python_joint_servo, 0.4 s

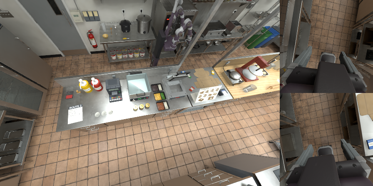R joints -4 -5 22 130 -10 8 14, 397 -170 354, 41 1 -91, 0 -100 -1, 94. L joints -5 3 10 137 -17 6 21, 398 169 354, 41 0 -91, 0 -100 0, 94. Torso joints 945. Base. Camera -950 -1605 1540, 14 42 -90, 98 -19 6
right.servo_j([-0.074, -0.082, 0.387, 2.268, -0.174, 0.142, 0.247])
right.gripper.move(0.094)
left.servo_j([-0.081, 0.050, 0.171, 2.390, -0.295, 0.108, 0.370])
left.gripper.move(0.094)
torso.move(0.945)
base.move(0.000, 0.000, 0.000)

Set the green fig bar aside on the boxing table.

right.servo_j([-0.074, -0.085, 0.387, 2.271, -0.176, 0.141, 0.249])
left.servo_j([-0.081, 0.047, 0.171, 2.393, -0.296, 0.107, 0.371])
base.move(0.026, 0.000, 0.000)
